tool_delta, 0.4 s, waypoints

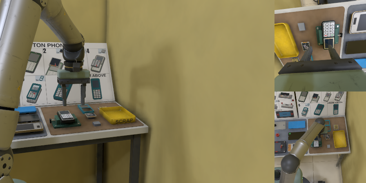R -223 297 1053, 0 100 -1, -92 0 -40, 56. Camera 369, 1 23 97, 100 -5 0

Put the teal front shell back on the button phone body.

R380427524500500500504
